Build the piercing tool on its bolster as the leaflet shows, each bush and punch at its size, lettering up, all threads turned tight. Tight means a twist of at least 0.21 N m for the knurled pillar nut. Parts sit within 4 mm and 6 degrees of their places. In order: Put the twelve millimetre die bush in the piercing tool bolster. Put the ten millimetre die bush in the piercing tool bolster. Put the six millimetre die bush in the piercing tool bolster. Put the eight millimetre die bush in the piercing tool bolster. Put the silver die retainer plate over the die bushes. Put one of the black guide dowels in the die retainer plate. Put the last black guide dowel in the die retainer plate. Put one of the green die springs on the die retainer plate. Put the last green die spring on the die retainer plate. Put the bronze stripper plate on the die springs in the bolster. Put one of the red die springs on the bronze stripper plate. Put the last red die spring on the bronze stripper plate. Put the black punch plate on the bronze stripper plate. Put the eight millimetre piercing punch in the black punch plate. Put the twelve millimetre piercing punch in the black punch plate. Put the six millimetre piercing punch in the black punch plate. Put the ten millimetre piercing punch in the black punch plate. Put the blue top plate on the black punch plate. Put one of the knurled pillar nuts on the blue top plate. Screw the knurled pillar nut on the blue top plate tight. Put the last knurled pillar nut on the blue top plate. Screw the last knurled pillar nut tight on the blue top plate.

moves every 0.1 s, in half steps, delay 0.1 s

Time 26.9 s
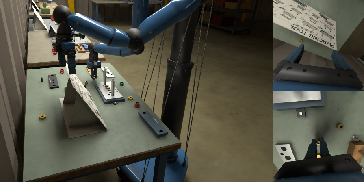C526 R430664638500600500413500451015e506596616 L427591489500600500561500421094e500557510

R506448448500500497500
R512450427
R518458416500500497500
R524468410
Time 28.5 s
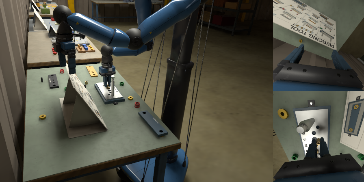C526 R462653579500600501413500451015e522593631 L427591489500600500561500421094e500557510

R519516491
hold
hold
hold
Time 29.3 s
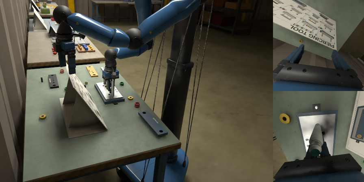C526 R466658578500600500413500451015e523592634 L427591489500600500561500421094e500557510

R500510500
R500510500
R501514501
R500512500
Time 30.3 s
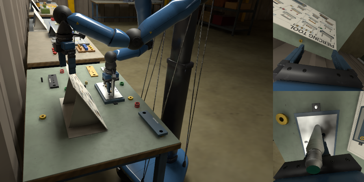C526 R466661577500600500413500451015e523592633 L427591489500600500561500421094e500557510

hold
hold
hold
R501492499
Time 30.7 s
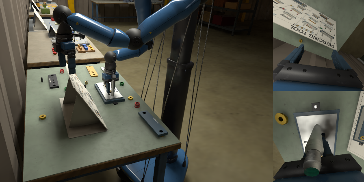C526 R466662577500600500413500451024e523592633 L427591489500600500561500421094e500557510

R501478499
R491464505
R473456514
R451456526
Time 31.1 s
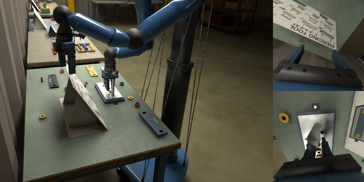C526 R465656578500600500413500451024e523592633 L427591489500600500561500421094e500557510

R433462537
R423474546501500501517
R421484553
R424492559
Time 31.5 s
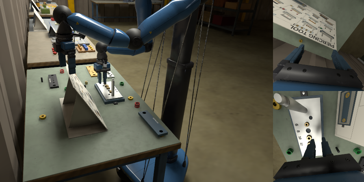C526 R450649587500600500413500451024e521594625 L427591489500600500561500421094e500557510

R427498565
R429504571
R433508572
R438512571
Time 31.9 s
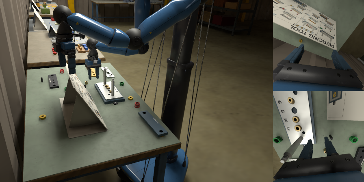C526 R434649602500600500413500451041e514595618 L427591489500600500561500421094e500557510

R443516568
R454518562
R462520551
R473522539
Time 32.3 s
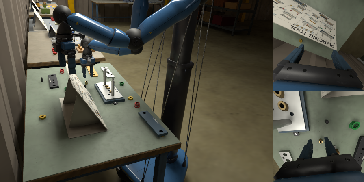C526 R422652616500600500413500451041e504596616 L427591489500600500561500421094e500557510

R482520528500500500500
R488514516
hold
hold
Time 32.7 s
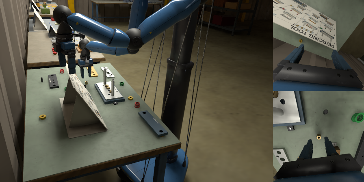C526 R419656621500600500413500451041e499595616 L427591489500600500561500421094e500557510

hold
hold
R501518499500500500491
R501538499
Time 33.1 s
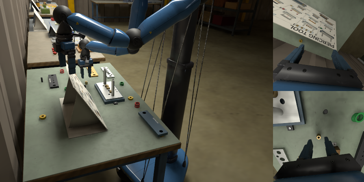C526 R419656621500600500413500451041e499595616 L427591489500600500561500421094e500557510

R500540500
R499532499
R500522500
R500514500
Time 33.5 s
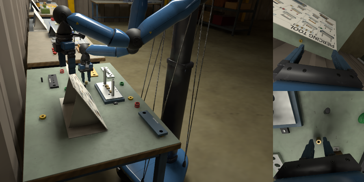C526 R419665621500600500413500451032e498595616 L427591489500600500561500421094e500557510

R500506500
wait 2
R500500500500500500468
hold
R500498500
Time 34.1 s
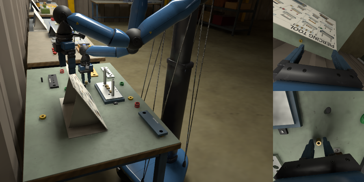C526 R419666621500600500413500451032e498595616 L427591489500600500561500421094e500557510

hold
hold
hold
hold
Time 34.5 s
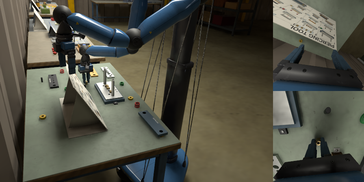C526 R418666621500600500413500451017e498595616 L427591489500600500561500421094e500557510

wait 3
R501490499
R504474496501500501500
R512458486501500504500
R523446468500502506500
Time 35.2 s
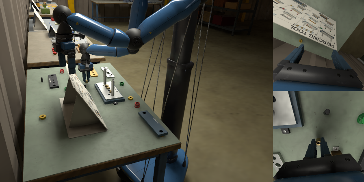C526 R419662620499600500413499451017e499595616 L427591489500600500561500421094e500557510

R538442449500504506500
R551448434498504504500
R560458423496504504500
R567470419
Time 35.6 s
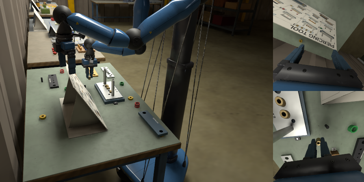C526 R428650608494600500412495453017e509596616 L427591489500600500561500421094e500557510

R573484422497504500500
R578494425497504497500
R582504433497504494500
R584516444499504493500
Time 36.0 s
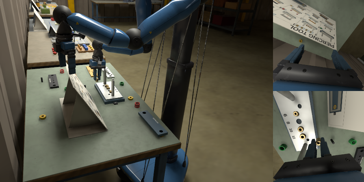C526 R444647591495600499410495456017e520594622 L427591489500600500561500421094e500557510

R580526459499504493500
R569532477502504493500
R553534492
R534530499
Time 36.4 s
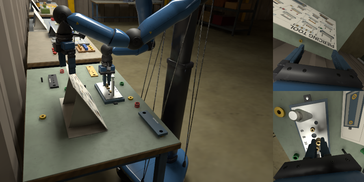C526 R461653583499600500409499458017e525592630 L427591489500600500561500421094e500557510

R518522502
R507510502
hold
hold
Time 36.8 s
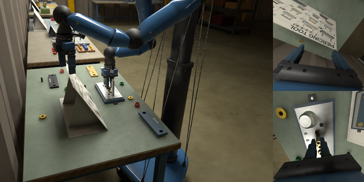C526 R464657584499600500409499459017e527591633 L427591489500600500561500421094e500557510

R500504500
R500508500501500499500
R500508500
R500508500
R500510500
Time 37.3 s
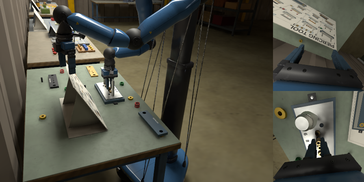C526 R464658584500600501409500459017e526592633 L427591489500600500561500421094e500557510

R500512500
R500512500
R500510500
hold
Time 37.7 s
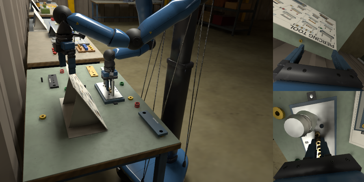C526 R464661583500600501409500459017e526592633 L427591489500600500561500421094e500557510

hold
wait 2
R500504500500500500510
hold
hold
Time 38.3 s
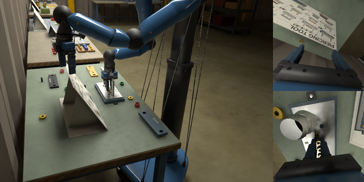C526 R464661583500600501409500459017e526592632 L427591489500600500561500421094e500557510

hold
hold
hold
R500490500
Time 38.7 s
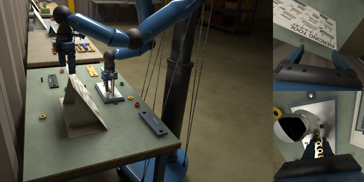C526 R464662583500600501409500459027e526592632 L427591489500600500561500421094e500557510

R500476500
R495460494
R484444482500500497500
R474428481503502494500
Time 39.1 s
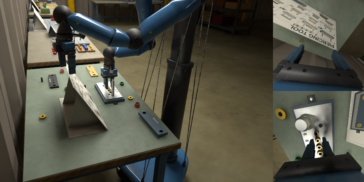C526 R463655582500600500409500459027e526592632 L427591489500600500561500421094e500557510

R468414492503502494500
R466416507503502494500
R471432524
R466444537500500500500
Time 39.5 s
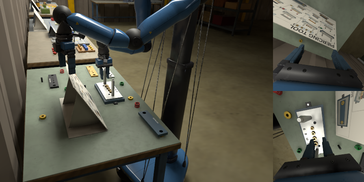C526 R456637582504600502408504460027e519594626 L427591489500600500561500421094e500557510

R454452545497500508500
R445460559495500513540
R449468577497502511540
R458478593500502508540
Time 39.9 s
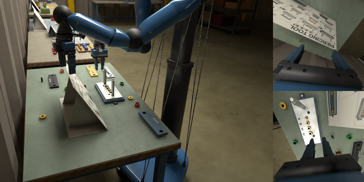C526 R446627593498600499408498460027e517595621 L427591489500600500561500421094e500557510

R469488602503500506540
R480496605503500503540
R490504607504502499536
R501512608
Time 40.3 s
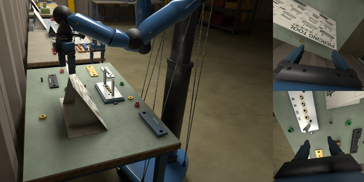C526 R439625616495600499408495461067e517595617 L427591489500600500561500421094e500557510

R508518607503500494500
R517524604503500492500
R523530601499502490500
R523536596498502491500
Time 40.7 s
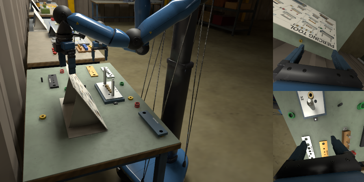C526 R442629639500600499408499461082e514595613 L427591489500600500561500421094e500557510

R517540593
R510544591
R508550591504502502500
R508556588506502503500
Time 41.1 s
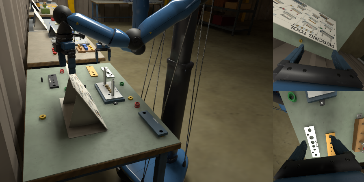C526 R445638659502600498407501462082e508596614 L427591489500600500561500421094e500557510

R509560581
R511560568503500503500
R513558550
R516550532
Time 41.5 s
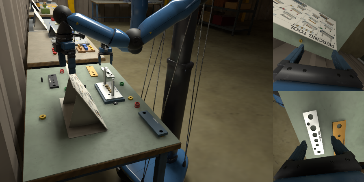C526 R447651675500600499407500463082e503596618 L427591489500600500561500421094e500557510

R516538515
R514524503
R507512499
hold
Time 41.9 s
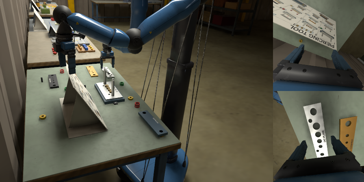C526 R450658678500600500407500463082e503596619 L427591489500600500561500421094e500557510

hold
hold
R499520501500500500487
R497538500
R499540499
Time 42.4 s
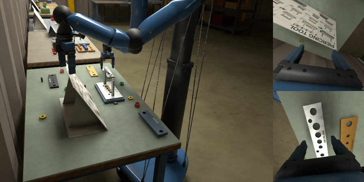C526 R450660678500600500407500463082e503596619 L427591489500600500561500421094e500557510

R500532500
R500522500
R500514500
hold
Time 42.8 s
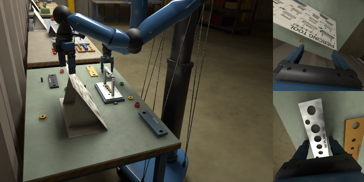C526 R449668678500600500407500463069e502595620 L427591489500600500561500421094e500557510

R500502500
R500500500500500500460
R500500500500500500460
R501500501500500500460
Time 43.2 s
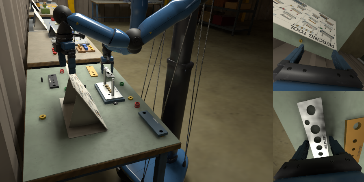C526 R449669678500600500407500463069e502595620 L427591489500600500561500421094e500557510

hold
R500498500500500500460
R500498500500500500490
R500498500500500500490
R500498500500500500490
hold
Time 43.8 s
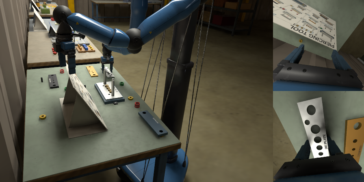C526 R450669678500600500407500463056e502595620 L427591489500600500561500421094e500557510

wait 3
R500496500500498500500
R499482499500492500500
R496466496500484500500
R493452490501476501500
R492440483501468501500
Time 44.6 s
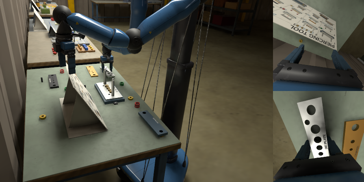C526 R449666678500600500410500457056e502596619 L427591489500600500561500421094e500557510

R491438478500464500500
R492444477500464500500
R491450473500464500500
R491450470500464500500
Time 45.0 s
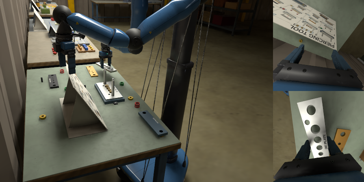C526 R447654673500600500424500435056e504596617 L427591489500600500561500421094e500557510

R491450467500464500500
R492452464500464500500
R493454463500464500500
R493454460500464500500
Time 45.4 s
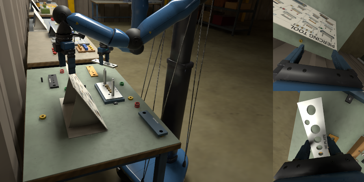C526 R445645666500600500446501416056e506596615 L427591489500600500561500421094e500557510

R495456459500464500500
R495458456499466501500
R496460455499466501500
R495462456501464501500
